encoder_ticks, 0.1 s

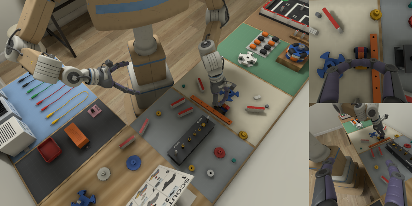R joints 38 45 -42 106 -72 16 136, 304 -117 240, -15 82 -55, 98 8 -15, 126, tips 0 -74 146, 0 74 147. L joints 13 15 -39 89 29 -78 131, 431 269 44, 39 23 -89, 52 -85 1, 0, tips 0 7 128, 0 -4 129. Torso joints 635. Base. Camera 829 -109 865, -52 7 -85, 26 96 -8
2485,2559,1573,3256,1223,2226,3591,126,0,-74,146,0,74,147,2193,2218,1606,3058,2380,1159,3542,0,0,7,128,0,-4,129,635,0,0,2048

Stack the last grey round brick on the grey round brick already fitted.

2485,2558,1573,3255,1224,2226,3591,126,0,-74,146,0,74,147,2192,2221,1612,3067,2377,1153,3536,0,0,-4,121,0,13,117,635,0,0,2048
